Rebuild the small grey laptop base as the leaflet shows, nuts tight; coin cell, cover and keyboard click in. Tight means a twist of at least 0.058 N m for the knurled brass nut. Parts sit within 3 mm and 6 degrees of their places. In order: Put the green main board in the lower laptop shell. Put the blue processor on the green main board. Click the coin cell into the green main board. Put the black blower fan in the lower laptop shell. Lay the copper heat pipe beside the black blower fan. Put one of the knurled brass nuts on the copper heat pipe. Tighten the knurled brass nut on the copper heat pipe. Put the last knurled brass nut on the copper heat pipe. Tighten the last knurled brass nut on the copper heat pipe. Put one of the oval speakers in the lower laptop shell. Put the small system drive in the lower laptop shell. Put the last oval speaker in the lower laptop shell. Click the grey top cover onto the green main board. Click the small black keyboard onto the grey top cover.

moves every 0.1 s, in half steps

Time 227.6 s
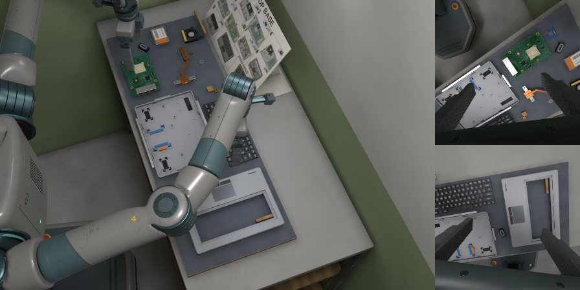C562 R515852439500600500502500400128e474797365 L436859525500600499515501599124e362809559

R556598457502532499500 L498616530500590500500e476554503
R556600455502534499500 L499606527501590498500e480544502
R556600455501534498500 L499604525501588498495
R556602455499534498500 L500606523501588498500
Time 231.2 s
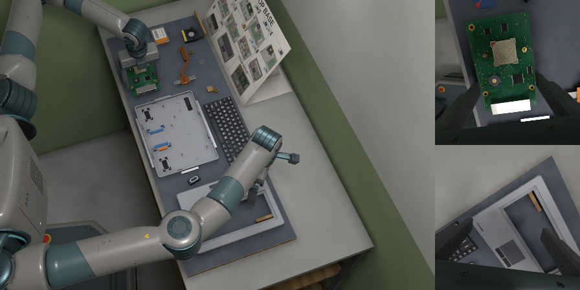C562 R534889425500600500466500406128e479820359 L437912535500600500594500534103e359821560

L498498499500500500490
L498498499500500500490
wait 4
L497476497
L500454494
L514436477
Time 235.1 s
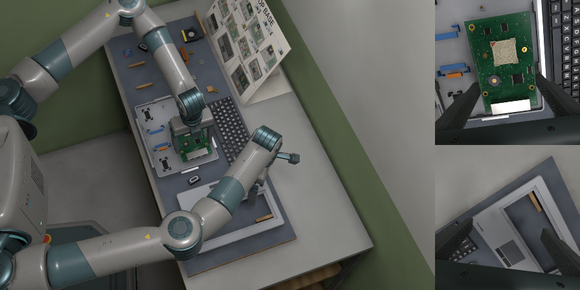C562 R534889425500600500466500406128e479820359 L483911469500600500594500534104e434810530

L498510499
L498510499
L497510497
L497508497
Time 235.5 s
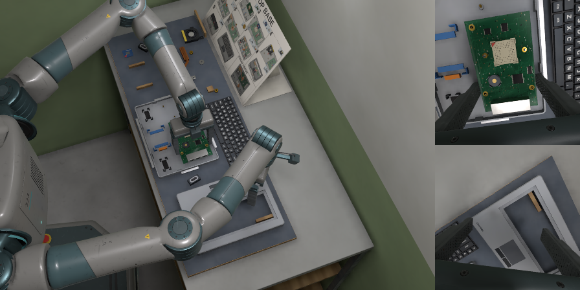C562 R534889425500600500466500406128e479820359 L483913469500600500594500534103e435810530

L498504499
L498500499500500500510
L498498499500500500503
L499498498
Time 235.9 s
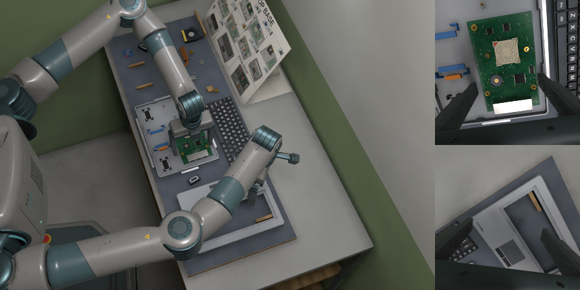C562 R534889425500600500466500406128e479820359 L482914469500600500594500534109e435811530

L499498498
hold
hold
hold
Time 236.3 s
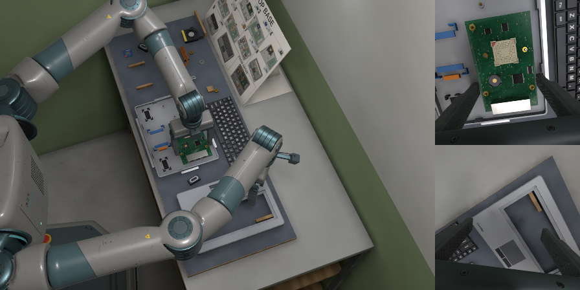C562 R534890425500600500466500406128e479820359 L482914469500600500594500534106e435811530

hold
L498476499
L496454501
L489436513
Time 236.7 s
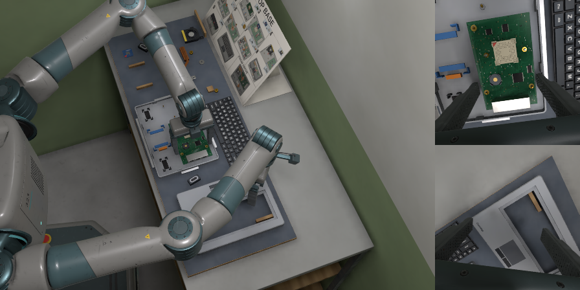C562 R534890425500600500466500406128e479820359 L482911469500600500594500534106e434809531

L476432532500500500497
L457446562
L442464587501500502493e414486564
L428484606501500502500e397498571
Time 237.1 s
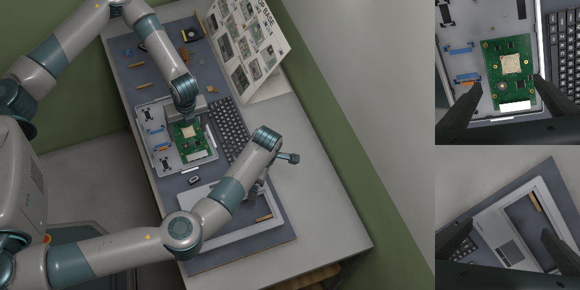C562 R534889425500600500466500406128e479820359 L478902475501600500594499534096e424806538

L426492612501500502493
L422496614
L423498615501500502492
L423498615
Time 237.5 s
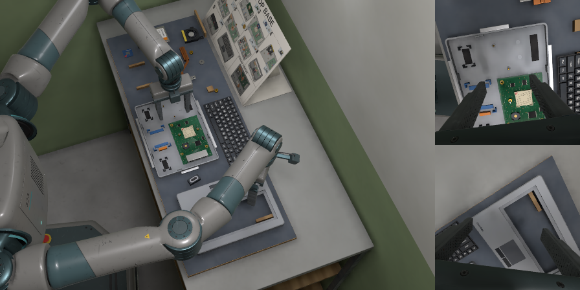C562 R534889425500600500466500406128e479820359 L465901497500600500594500534081e403808550

L424498615500500500491e370526547
L424498615
L424498615502500499492
L423498615
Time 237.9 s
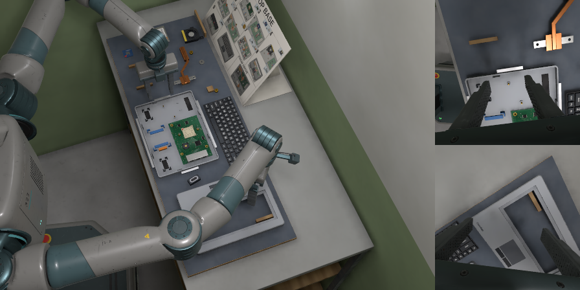C562 R534889425500600500466500406128e479820359 L454901514500600499594500534064e380813558

L423498615502500501492
L423498615
L424498613501500502494
L424498615
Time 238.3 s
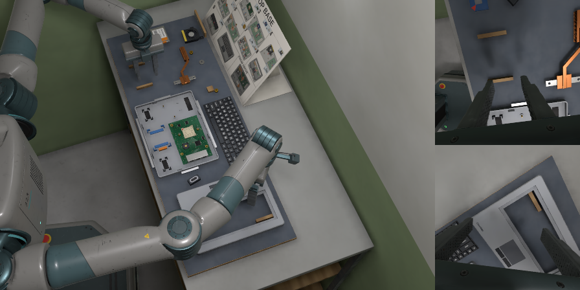C562 R534889425500600500466500406128e479820359 L440901536500600500594500534050e359820560

L424498615
L423498615e413542487
L424502613
L431510603
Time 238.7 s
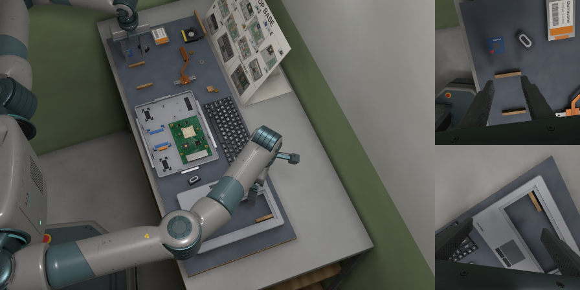C562 R534889425500600500466500406128e479820359 L428901556500600499594500534050e342827558

L442522587
L459530560
L476532534
L489522513
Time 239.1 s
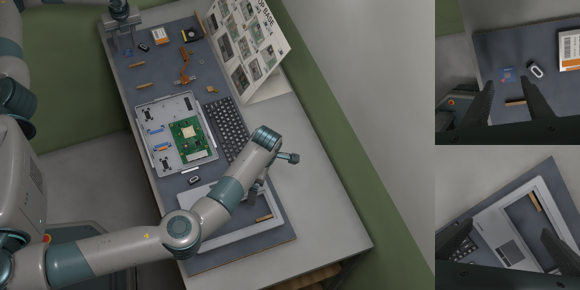C562 R534889425500600500466500406128e479820359 L420906568500600499594500534050e336830557

hold
hold
L498498499
hold
hold
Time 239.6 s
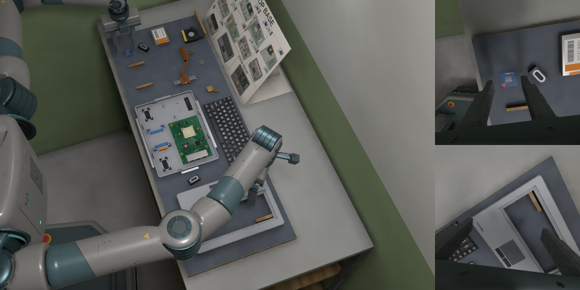C562 R534889425500600500466500406128e479820359 L419907569500600500594500534050e336830556

L499514498
L501532498e513504502
L501542498e511500503
L499538498
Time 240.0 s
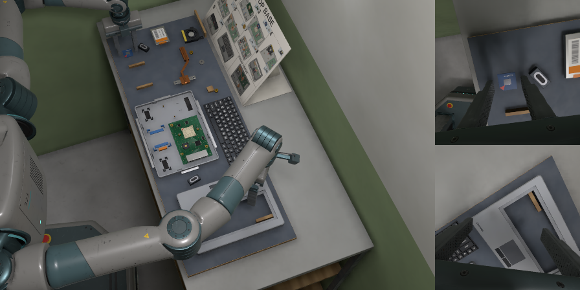C562 R534889425500600500466500406128e479820359 L420913569500600500594500534050e337830557

L498524499
hold
hold
L499498496499500498460
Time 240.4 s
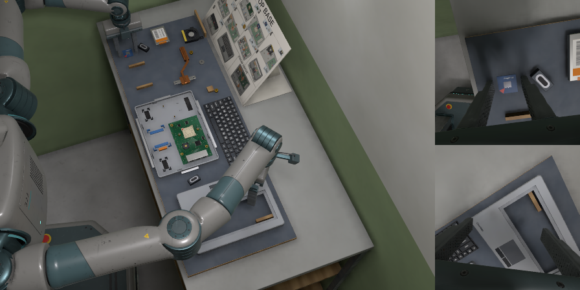C562 R534889425500600500466500406128e479820359 L420915569500600500594500534050e337830557

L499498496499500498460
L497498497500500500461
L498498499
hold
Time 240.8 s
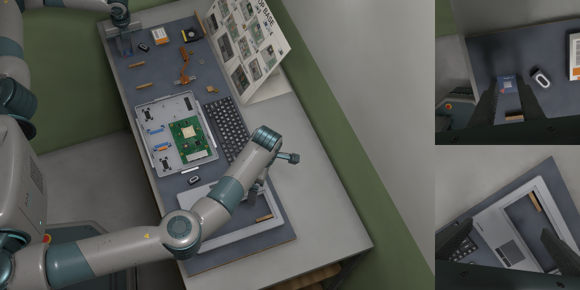C562 R534889425500600500466500406128e479820359 L420915569500600500594500534034e337830557

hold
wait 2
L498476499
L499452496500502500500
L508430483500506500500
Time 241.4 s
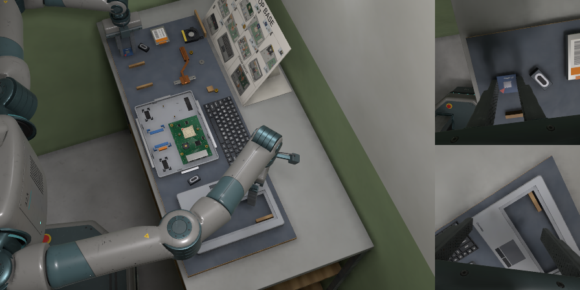C562 R534890425500600500466500406128e479820359 L420912569500600500594500534034e336830557

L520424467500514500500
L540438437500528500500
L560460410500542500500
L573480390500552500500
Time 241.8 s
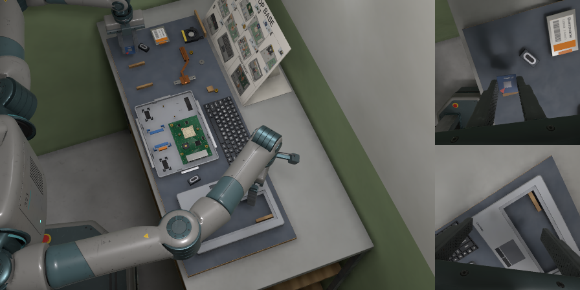C562 R534889425500600500465500406128e479820359 L425902561500600500598500521034e340828558

L578490380500558500500
L578496378500562500500
L580496378498566499500
Re500502508 L578498378498568499500e623454501
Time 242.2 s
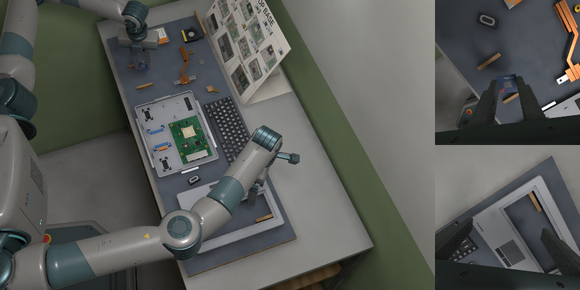C562 R534890425500600500466500406128e479820359 L439901541500600501599500486034e357821560

L580496378498568499500e631448492
L580496378499568498500e637448486
L580496378500570500500
L578496378500570500500
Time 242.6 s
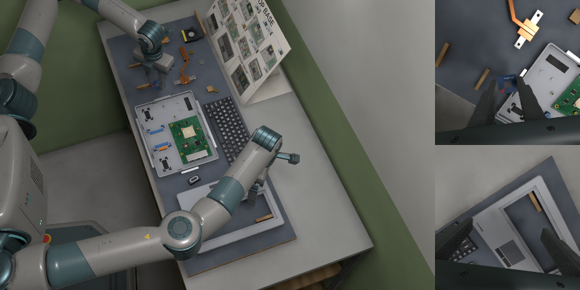C562 R534889425500600500465500406128e479820359 L453901521500600501586500449034e379813558

L578498378500568500500
L580498378498566499500e638470452
L580498378498562499500e639472442
L578500380498558499500e633474435
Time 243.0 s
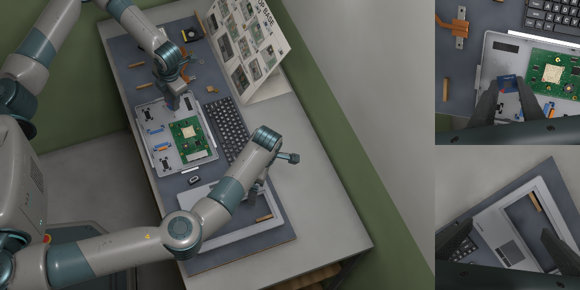C562 R534890425500600500466500406128e479820359 L466901501500600500560501420034e402807551

L574506386499552498500
L559518406499540498500
L543528432499530498500
L525532462
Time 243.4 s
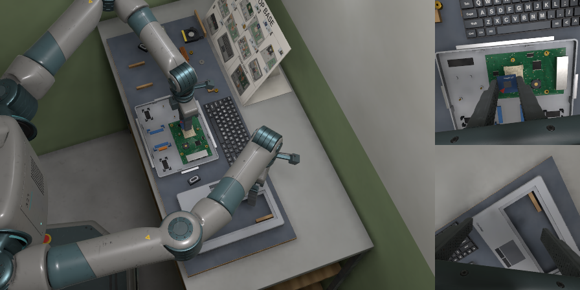C562 R534890425500600500465500406128e479820359 L477904485500600501538501407034e420806541

L510526483
L500516494
hold
hold
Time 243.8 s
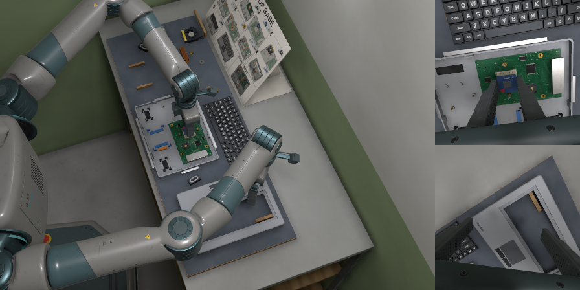C562 R534889425500600500466500406128e479820359 L478908483501600500535500406034e423808539

hold
hold
L500502500
L500506500501502502500
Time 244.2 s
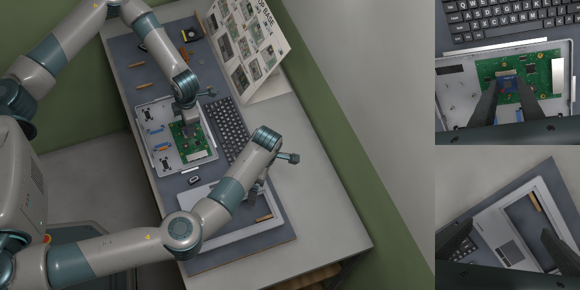C562 R534889425500600500465500406128e479820359 L478908483501600500535500406034e423808539

L500508500
L498510499
L498510499
L498510499
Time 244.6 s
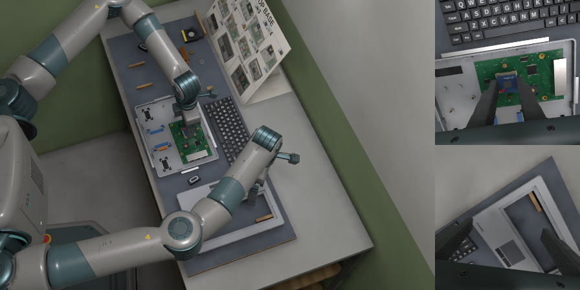C562 R534889425500600500466500406128e479820359 L479910483500600500534500406034e424809539

L499508498
L499508498
hold
L497502497500500500510
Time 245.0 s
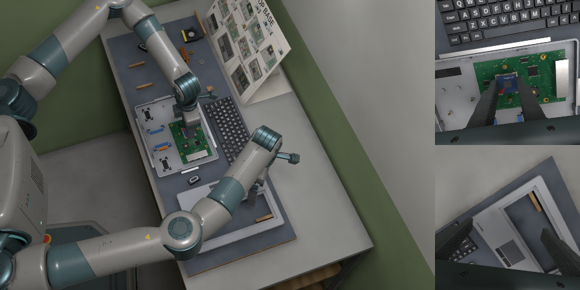C562 R534889425500600500466500406128e479820359 L479911483500600500534500406034e424810539

L497500497500500500505
hold
hold
hold
hold
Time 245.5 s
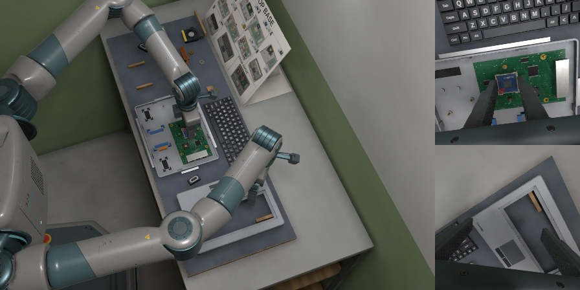C562 R534889425500600500466500406128e479820359 L479912483500600500534500406039e424810539

hold
hold
L498478499
L499456502500498500500
L502440529e477472513
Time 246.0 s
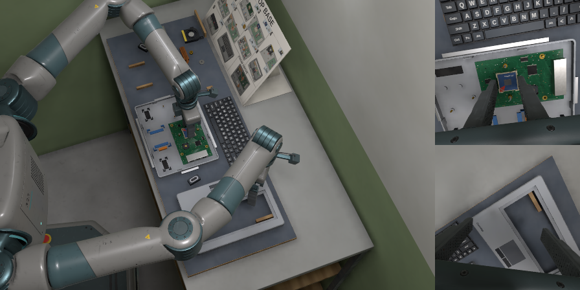C562 R534890425500600500466500406128e479820359 L479908483500600500534500406039e423809539

L505442561500494500500
L508458595500490500500
L513476621500488500497
L515490633500486500500e449508531
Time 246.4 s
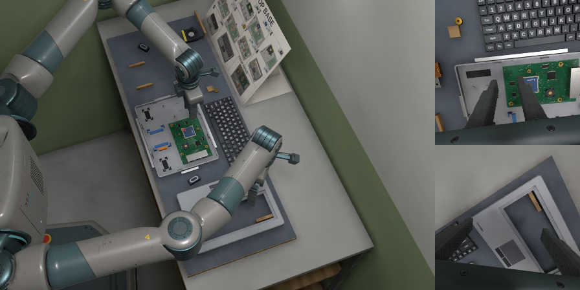C562 R534889425500600500466500406128e479820359 L480902496500600500538500408036e415806544

L516496639502486499500e452512528
L515496639502484499500e460510522
L515496639502484499500e466512518
L515496639502484499500e475514513
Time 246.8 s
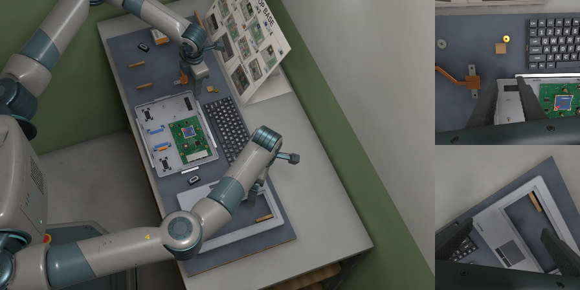C562 R534890425500600500465500406128e479820359 L484901523500600499547500412036e407808549

L515498639502484499500e484512509
L515498639502486499500e493512504
L513500635502486499500e500512500
L513508625502488499500e513520496
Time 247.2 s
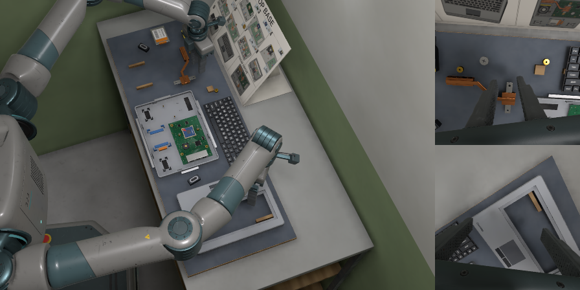C562 R534890425500600500466500406128e479820359 L486902546500600499554499416036e404810550

L512518607502490499500e523520492
L509528574
L506532542501496498500
L501524516
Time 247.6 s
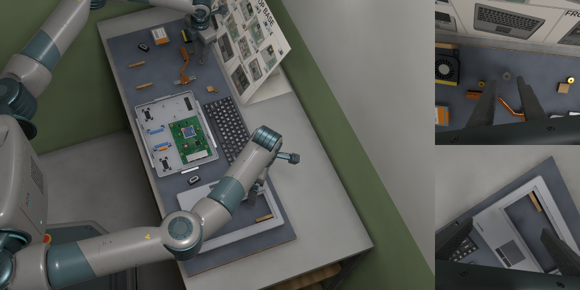C562 R534890425500600500466500406128e479820359 L488907559500600499558499418036e406813550

hold
hold
L498498499502500499500
hold
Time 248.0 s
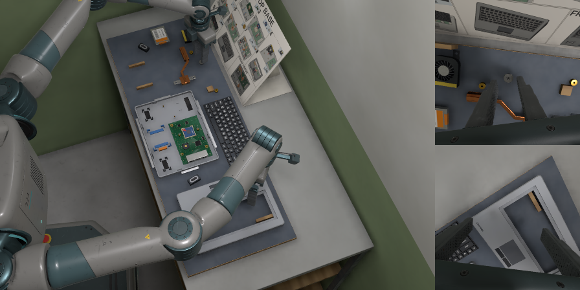C562 R534889425500600500465500406128e479820358 L488908559500600500558499418036e406814550

hold
L501514496
L503530495
L503540495
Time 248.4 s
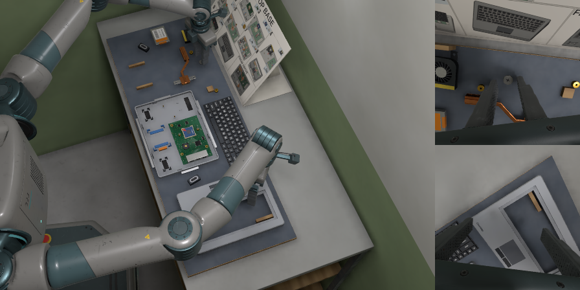C562 R534889425500600500466500406128e479820359 L488911559500600500558500418036e407815549

L501538498
L499524498502500499500
hold
hold
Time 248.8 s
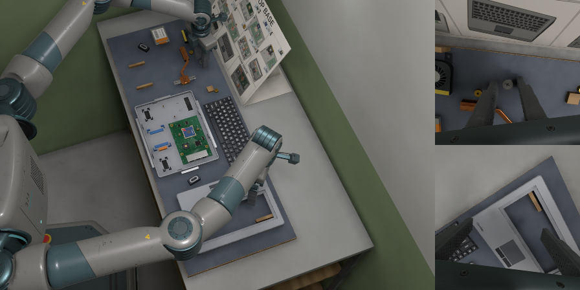C562 R534889425500600500466500406128e479820359 L489915559500600500558500418036e408817549

L499500496500500500464
hold
L498500499
hold
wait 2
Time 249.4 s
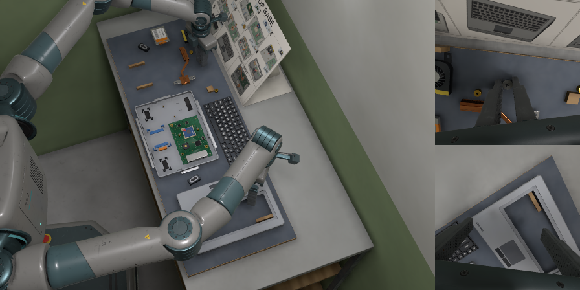C562 R534889425500600500466500406128e479820359 L489915559500600500558500418018e409817549

L498476499
L499452496
L498428484e496468501
L493422462501502502500
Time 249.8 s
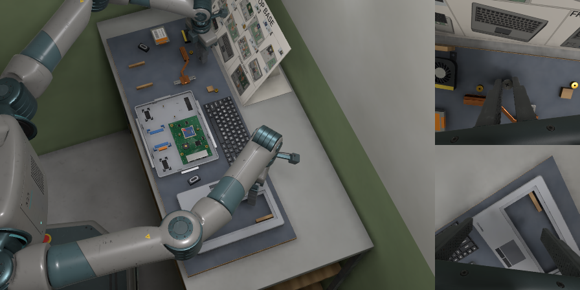C562 R534890425500600500466500406128e479820359 L489908558500600500558500418018e407815549

L488436427501506502500
L483458395501508502500
L480480371500510500500e499480498
L479492360498512501500
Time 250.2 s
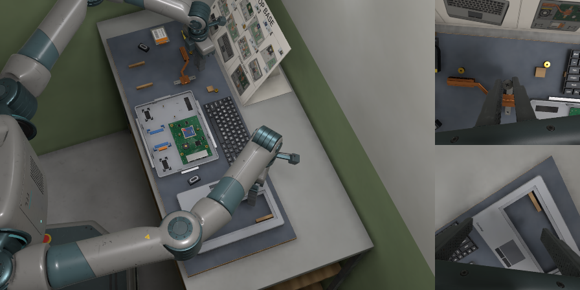C562 R534890425500600500465500406128e479820359 L487901541500600501554501416018e405810550

L478496357498512501500
L477498355498512501500
L478498357498512501500e534490482
L477498355498514501500e542488478
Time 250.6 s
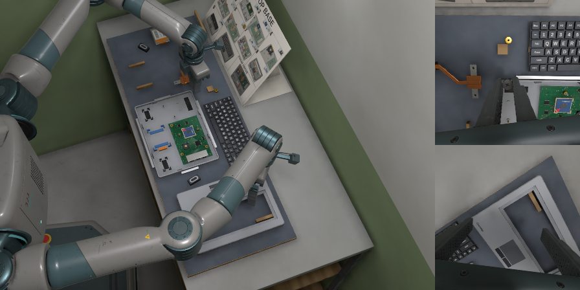C562 R534889425500600500466500406128e479820359 L483901518500600501548501412018e407808549

L480498356498514501500e552486471
L480498356498514501500e557490467
L478498357499512502500e564488461
L478498357499512502500e570492455
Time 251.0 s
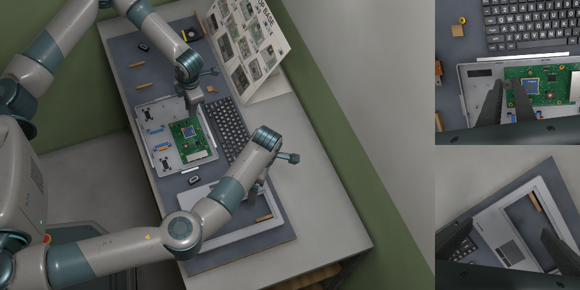C562 R534889425500600500466500406128e479820359 L480901497500600501542501409018e415805544

L479502360500512500500e573492450
L479508369500510500500e574496446
L482520393498508501500
L486530421498506501500
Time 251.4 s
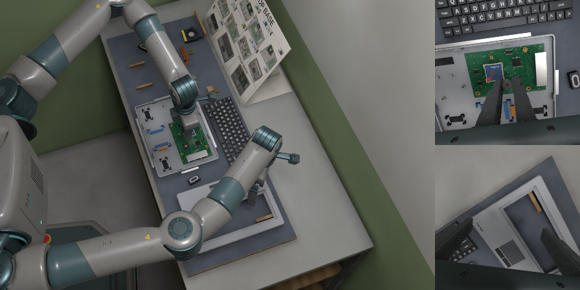C562 R534890425500600500466500406128e479820359 L477904474499600501536501407018e427804536

L491532455
L496528478
L498516492
hold
